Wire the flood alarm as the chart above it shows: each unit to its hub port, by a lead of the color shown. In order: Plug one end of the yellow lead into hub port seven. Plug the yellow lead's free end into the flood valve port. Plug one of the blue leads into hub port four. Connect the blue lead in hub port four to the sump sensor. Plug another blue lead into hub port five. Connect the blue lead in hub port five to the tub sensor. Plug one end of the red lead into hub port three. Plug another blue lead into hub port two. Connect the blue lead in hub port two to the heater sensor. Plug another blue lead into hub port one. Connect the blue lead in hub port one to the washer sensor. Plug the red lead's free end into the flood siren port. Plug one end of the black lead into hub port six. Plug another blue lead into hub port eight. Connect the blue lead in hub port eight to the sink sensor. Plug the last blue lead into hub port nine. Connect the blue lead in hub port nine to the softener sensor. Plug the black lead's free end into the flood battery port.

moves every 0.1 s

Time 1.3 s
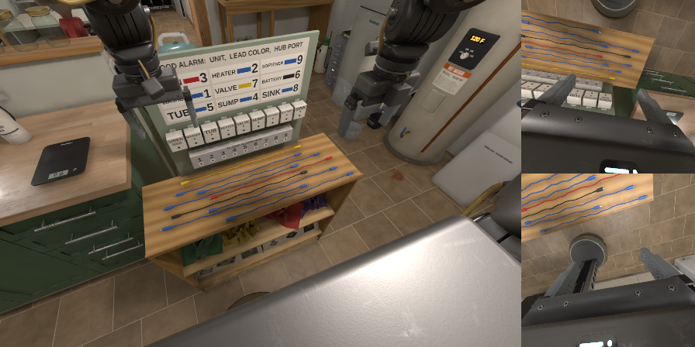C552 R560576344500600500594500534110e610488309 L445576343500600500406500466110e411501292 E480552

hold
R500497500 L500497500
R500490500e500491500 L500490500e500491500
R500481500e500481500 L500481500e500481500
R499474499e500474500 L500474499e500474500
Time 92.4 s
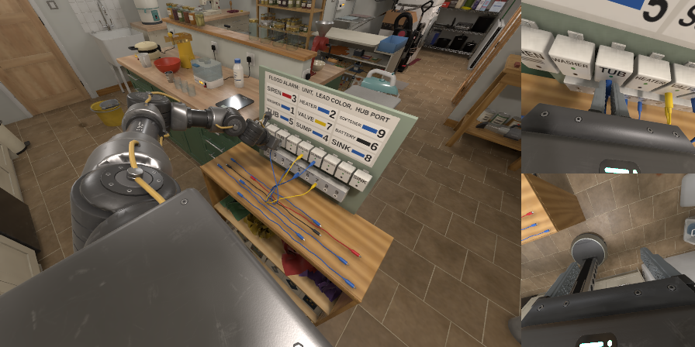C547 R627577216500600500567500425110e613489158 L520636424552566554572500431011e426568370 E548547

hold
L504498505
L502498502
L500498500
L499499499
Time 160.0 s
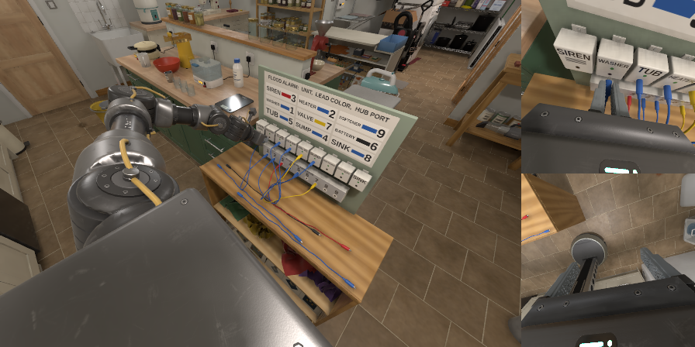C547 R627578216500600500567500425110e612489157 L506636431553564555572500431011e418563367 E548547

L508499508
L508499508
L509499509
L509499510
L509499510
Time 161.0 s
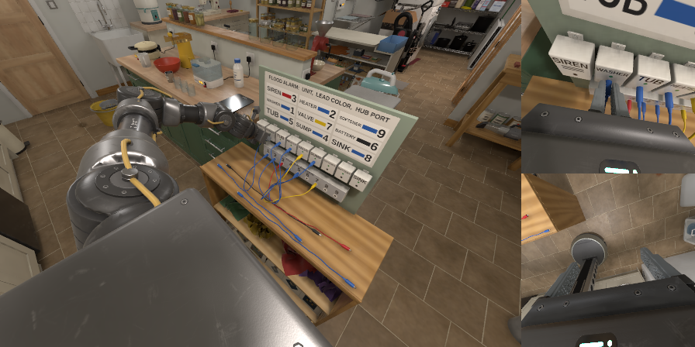C547 R627577216500600500567500425110e612489157 L509636434552565555572500430011e422564368 E548547

L499499499
hold
R500500500 L499499499
hold
R500500500
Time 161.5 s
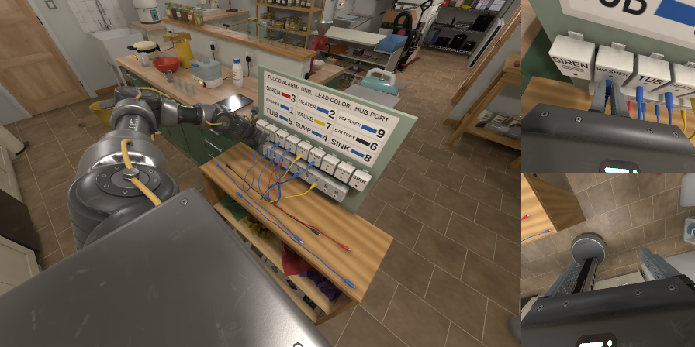C547 R627578216500600500567500425110e612489157 L508636433553564555572500431011e420564367 E548547

R500500500
L498499499500500500510
L498499499500500500508
hold
hold
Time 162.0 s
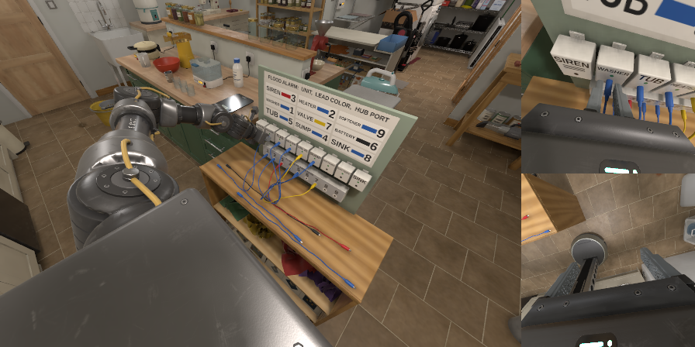C547 R627578216500600500567500425110e612489157 L507636433553564555572500431019e420564367 E548547

L500499499
L501500500
R500500499 L500497497
L494491492
L486482484500503500500
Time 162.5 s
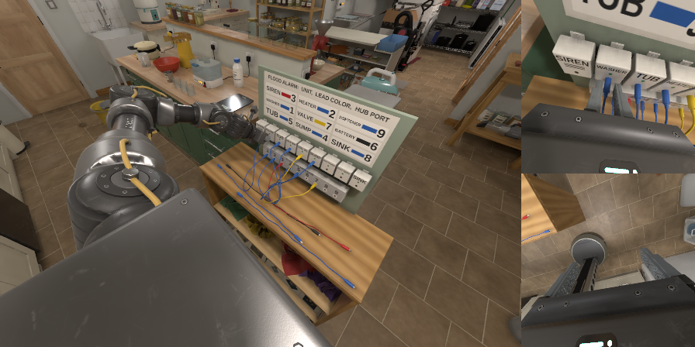C547 R626578216500600500567500425110e612489157 L506634431553564555572500430019e418563366 E548547

L477473475500508500500
L479476463500512500500
L489488451500516500500
L504504443499517500488
L513514441499517500500
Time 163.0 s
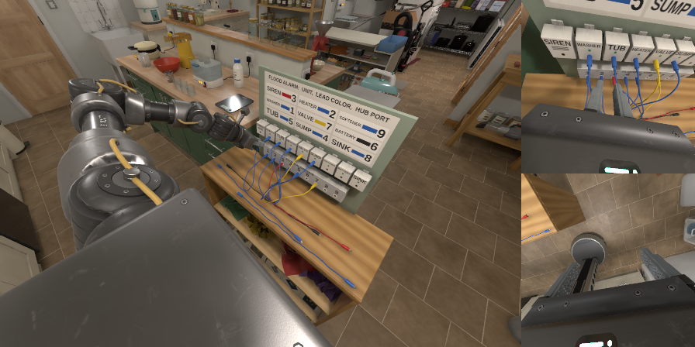C547 R626577216500600500567500425110e612489157 L501628410564564542555500416019e405556359 E548547

L521519442500517500500
L525521445500517500500
R500500500 L529521447500517499500
L533522449499516499500
L537522452499516500500
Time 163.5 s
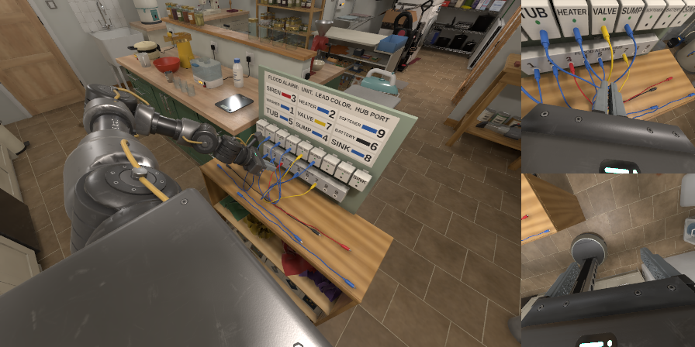C547 R627577216500600500567500425110e612489157 L515638384573564523529500404004e408561361 E548547

L539521455500516500500e530519515
L540520456500516500500
L542518457500516500500
L544517458500516500500
L546516460500516500500
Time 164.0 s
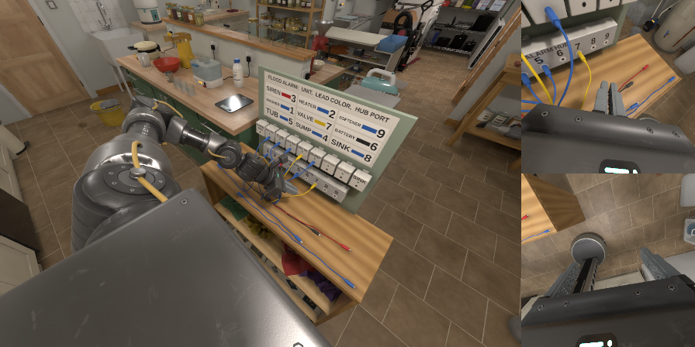C547 R626578216500600500567500425110e612489157 L535647362577564502503500400004e424572368 E548547

L547516461500515500500
L547516462500515500500
L545517463500515500500e551520505
L544520462500516500500e553518503
L542524462500516500500
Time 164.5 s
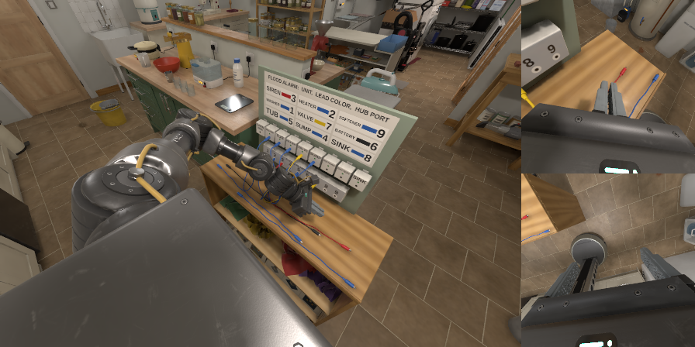C547 R626578216500600500567500425110e612489157 L558657344575564482476500403004e449583371 E548547

L540528462500516500500
L536532466500515500500
L533537472500515500500
L526536481500513500520
L518530489500510500500
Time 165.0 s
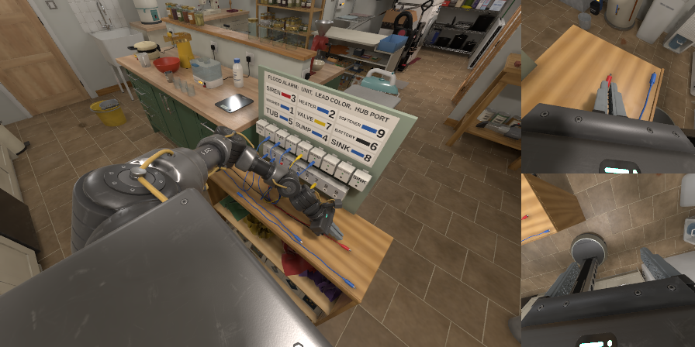C547 R626578216500600500567500425110e612489157 L574673330568564464453500412005e473594366 E548547

L509520495500505500500
L503509499500502500500
hold
hold
hold
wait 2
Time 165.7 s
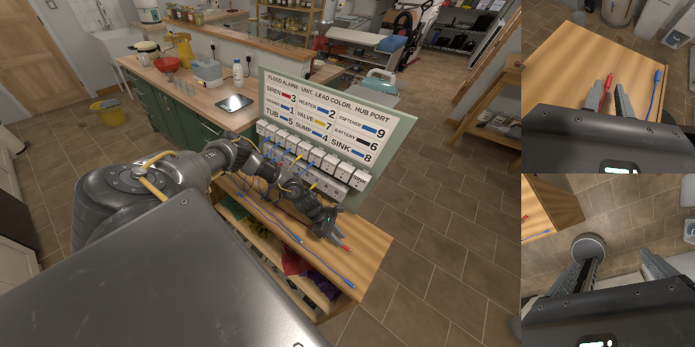C547 R626578216500600500567500425110e612489157 L576677329567564462450500413024e477597364 E548547

L506505497500500500496
L511511494
L512514492
L509513493
L506510495
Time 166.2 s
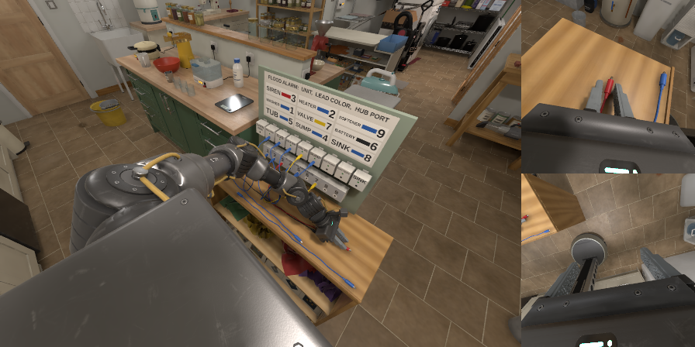C547 R626578216500600500567500425110e612489157 L580681327567564461450500413020e482600361 E548547

L503507496
hold
L500502499
hold
L501501500500500500480
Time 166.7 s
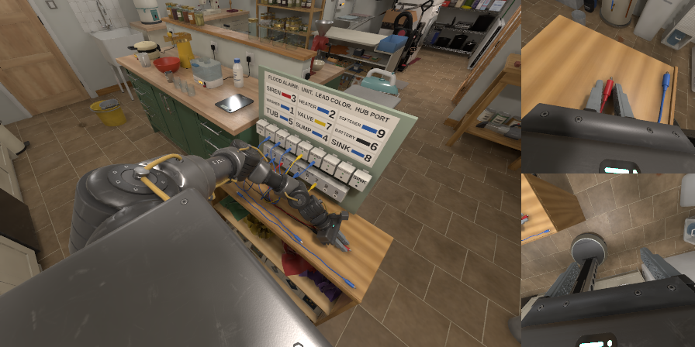C547 R626578216500600500567500425110e612489157 L581683326567564462450500413020e484601359 E548547

hold
hold
hold
L499496500
L496487502500499500500
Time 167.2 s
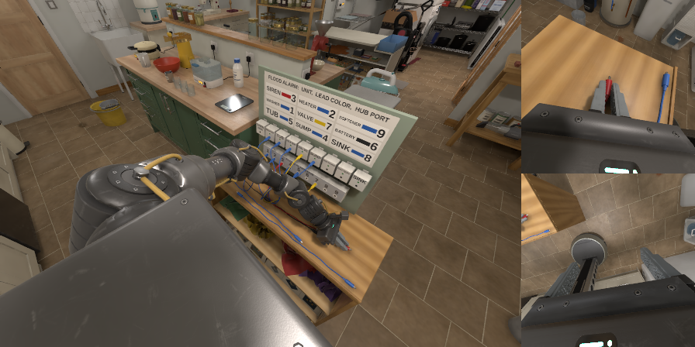C547 R626578216500600500567500425110e612489157 L580682326567564462450500413011e483601359 E548547

L490475506500494500500
L482465512500487500500
L474458517500482500500
L470455522500480500500
L469455526500480500500e456475515
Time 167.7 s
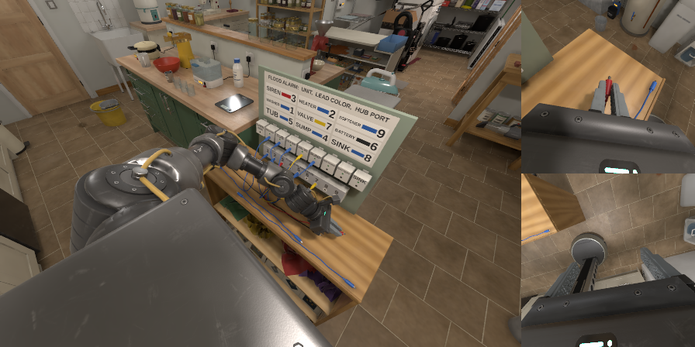C547 R627577216500600500567500425110e612489157 L570664334574564480474500404011e467594367 E548547

L470457531500480500500e458473513
L470459535500481500500
L469460536500481500500
L468460537500481500500
L467460538500481500500
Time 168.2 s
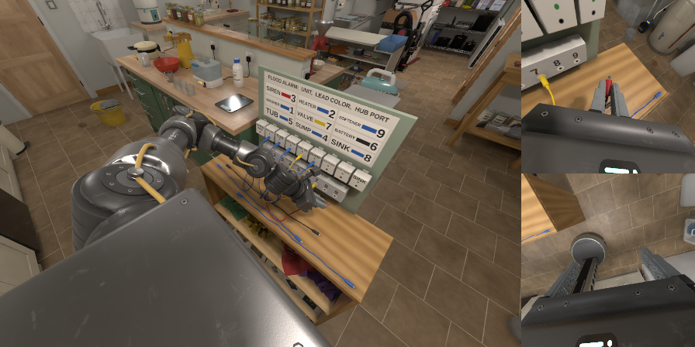C547 R626578216500600500567500425110e612489157 L554643351576564505507500400011e446580372 E548547

L465464539500481500500
L464469541500482500500
L462476543500483500500
L460481546500484500500
L459487546500486500500
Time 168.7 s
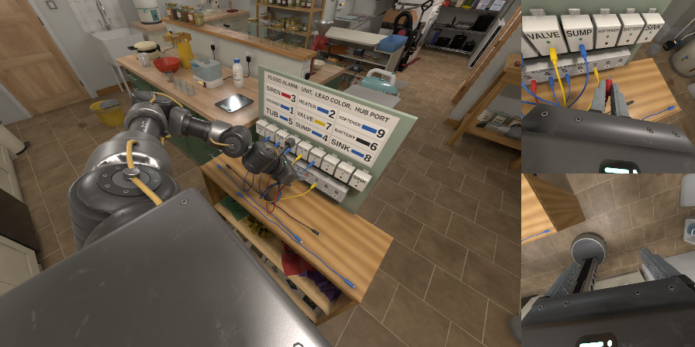C547 R626578216500600500567500425110e612489157 L535630372572564527535500406011e427568370 E548547

L459490548500487500500
L458492548500487500500
L458493547500487500500
L458493547501488500500
L458495547500489500500
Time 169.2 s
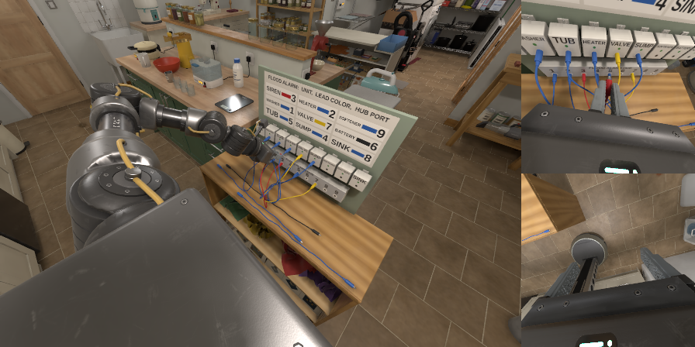C547 R626578216500600500567500425110e612489157 L515627395565564541554500416011e411560363 E548547

L457497547500490500500
L457498547500491500500
L458499547500492501500
L459500547500492501500
L460501546500493500500
